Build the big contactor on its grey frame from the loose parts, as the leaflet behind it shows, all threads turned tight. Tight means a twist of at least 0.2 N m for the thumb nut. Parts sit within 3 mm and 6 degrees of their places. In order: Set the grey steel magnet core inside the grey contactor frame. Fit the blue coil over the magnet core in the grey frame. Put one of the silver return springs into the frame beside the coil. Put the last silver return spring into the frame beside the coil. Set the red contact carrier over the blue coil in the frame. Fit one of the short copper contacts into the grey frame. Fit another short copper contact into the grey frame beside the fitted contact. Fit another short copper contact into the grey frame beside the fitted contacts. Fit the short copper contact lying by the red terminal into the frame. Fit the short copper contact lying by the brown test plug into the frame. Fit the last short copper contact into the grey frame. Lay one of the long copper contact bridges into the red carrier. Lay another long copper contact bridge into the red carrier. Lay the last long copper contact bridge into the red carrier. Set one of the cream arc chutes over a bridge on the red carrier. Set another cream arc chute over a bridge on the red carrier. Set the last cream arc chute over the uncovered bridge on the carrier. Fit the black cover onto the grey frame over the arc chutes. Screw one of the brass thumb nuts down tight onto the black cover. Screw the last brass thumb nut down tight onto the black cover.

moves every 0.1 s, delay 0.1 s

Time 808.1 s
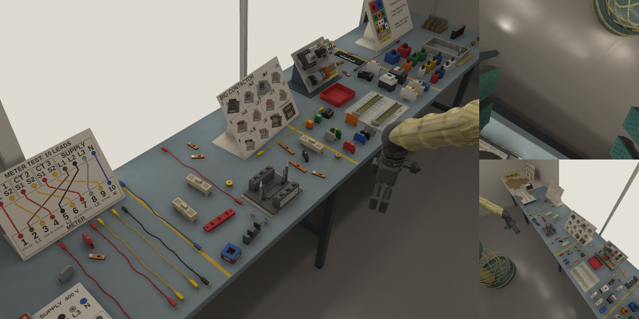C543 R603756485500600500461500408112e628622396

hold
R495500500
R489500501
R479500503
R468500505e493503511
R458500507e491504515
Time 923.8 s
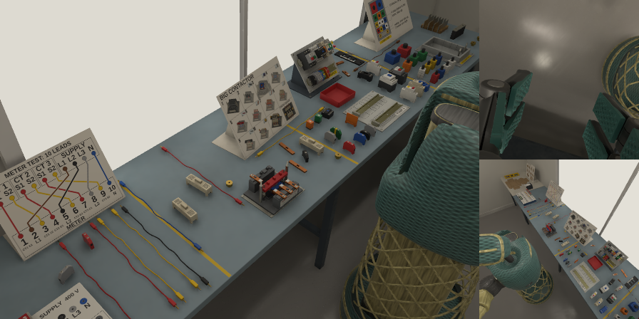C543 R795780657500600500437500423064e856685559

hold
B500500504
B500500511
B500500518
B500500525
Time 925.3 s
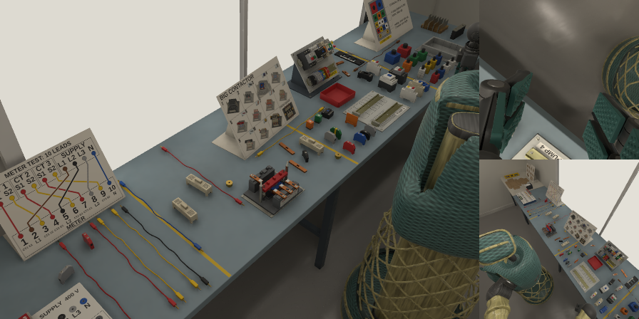C543 R734780690500600500476500403064e831685628

B500500580
B500500582
B500500583
B500500584
B500500584
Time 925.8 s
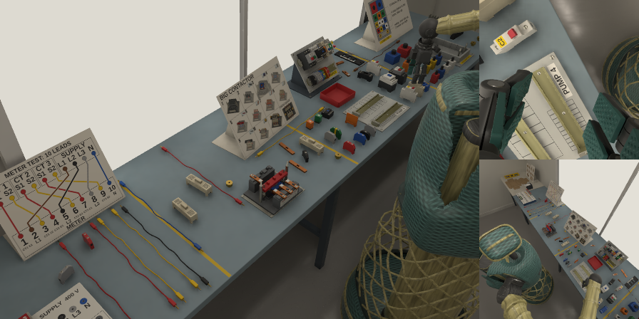C543 R685780696500600500507500400064e796685666

B500500583
B500500582
B500500580
B500500578
B500500575
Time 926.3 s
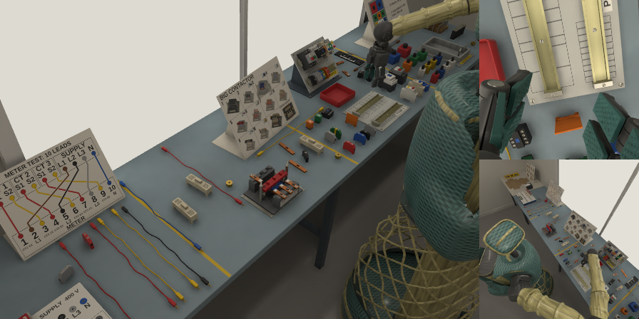C543 R637780686500600500537500407064e752685691

B500500571
B500500566
B500500562
B500500557
B500500552
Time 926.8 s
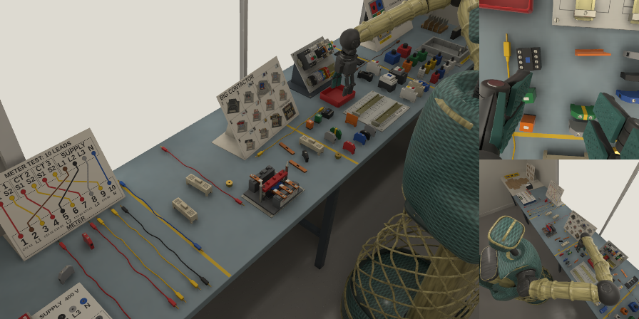C543 R602780667500600500559500419064e712685701

B500500546
R501499500 B500500539
B500500532
B500500526
R501500500 B500500519
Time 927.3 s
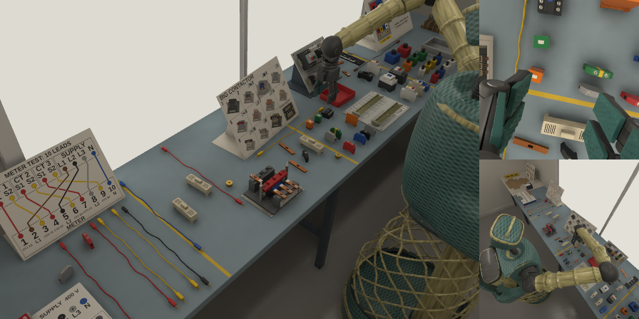C543 R585780653500600500570500428064e689685702

B500500512
R501500501
hold
hold
hold
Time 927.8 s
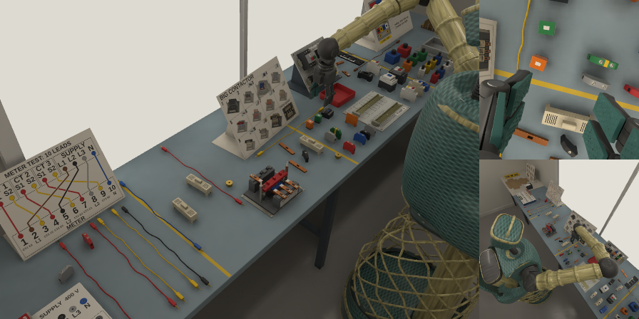C543 R583780651500600500571500430064e686685702

hold
R500491500500500500540
R500480500
R500467499e508487496
R500457499e511485495
R501453503e514483494
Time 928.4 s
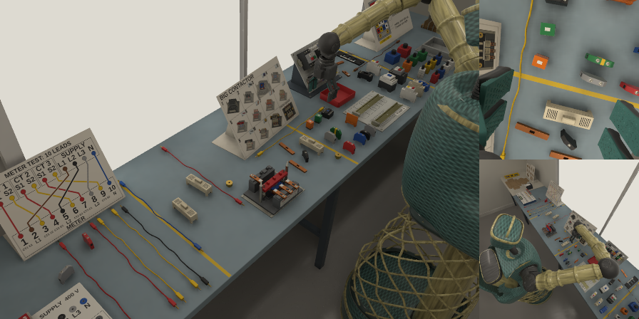C543 R583769651500600500571500430104e690679701

R504455508e516485495
R510463520500502500500e523491500
R516475534e530499505
R523488547500503499500e536507510
R527496556500504499500e540513512
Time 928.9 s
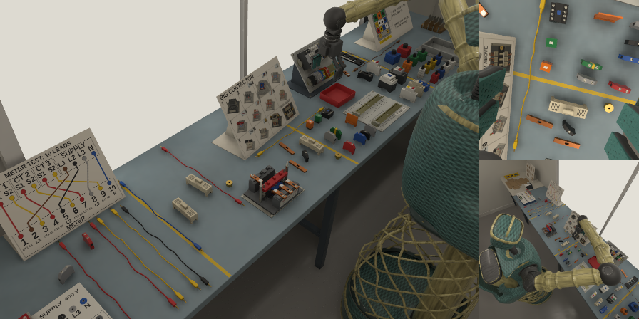C543 R588750663499600500570501428104e704677702

R528500559500504500500e541514511
R529500559500504500500e540515509
R529500559501505500500e537514507
R528501560501506499500e533514506
R528500560501507499500e530513504
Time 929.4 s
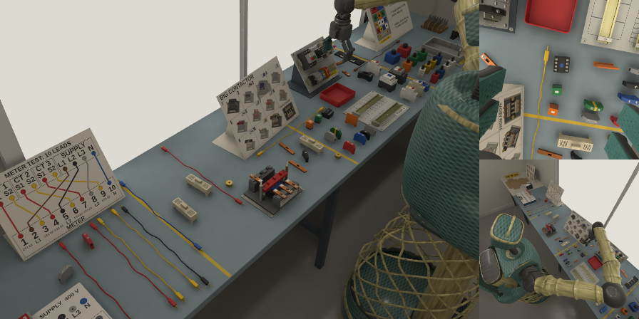C543 R603750695499600500563500423104e725685707

R528501559501507499500e528513503
R528500559501506500500e525513503
R529501559501506500500e522512502
R528501560501507499500e519512502
R528500560501507499500e515512502
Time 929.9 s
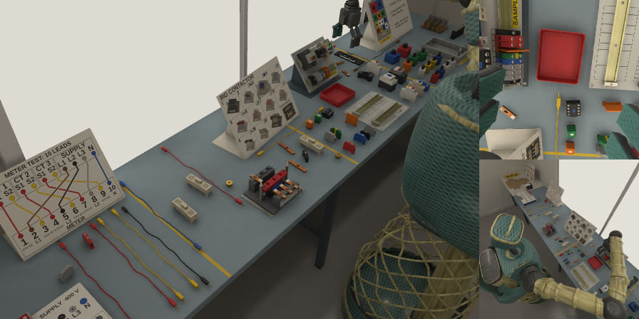C543 R618750728499600499553500415104e739692709

R528500559501506499500
R528501559501506500500
R528504559501506500500e506509502
R528510558501505499500e502512504
R526522555501504499500e499514505
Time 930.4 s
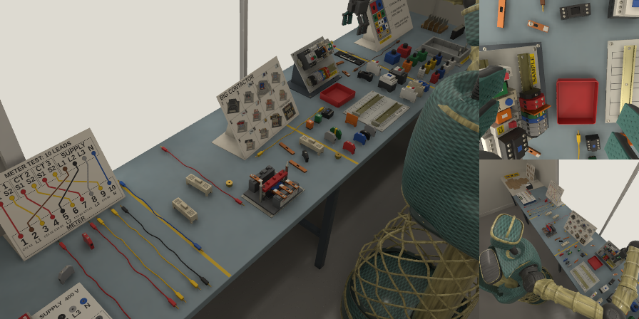C543 R634751761500600499543499410104e743698710

R523533550501504500500e498516506
R518545539502503500500e499519506
R513554528502502499500e497521507
R507559517501502499500e497522506
R503559509e497522506
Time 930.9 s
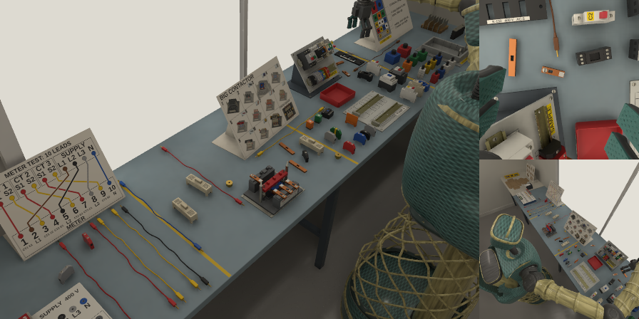C543 R644773783500600499538499408104e742708713

R501553503
R499545499
R498536498
R499528498
R500519499
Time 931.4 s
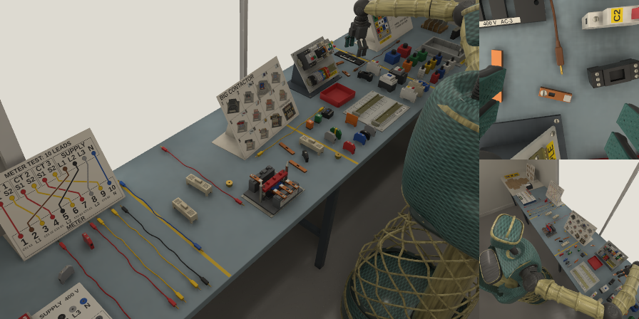C543 R644799785501600499538499407104e740716715

R500512500e501508501
R500506499
hold
R499499499
hold
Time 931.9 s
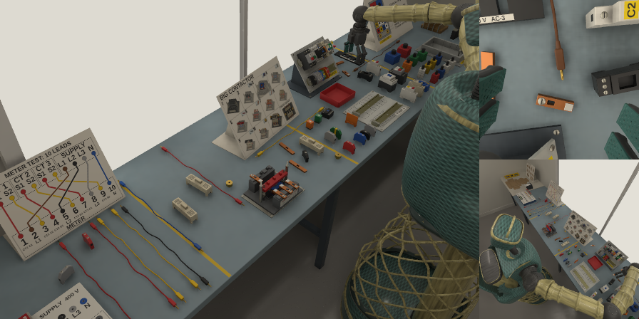C543 R644804784500600500538499407104e740718716

hold
hold
hold
R499498499
hold
R499499499
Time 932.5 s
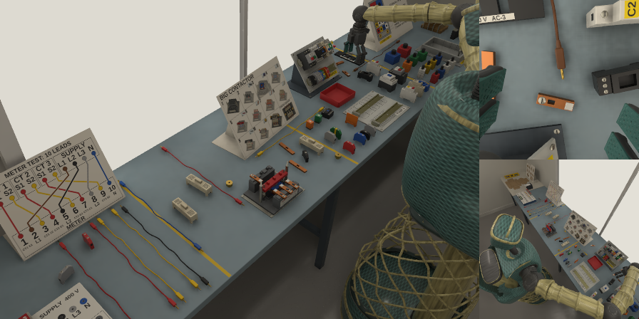C543 R644804784500600500538499407104e740718716

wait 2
R495504496501499500462
R490509494501498500500
R485515492500497500500
R482521491500497500500
R487525492500498500500
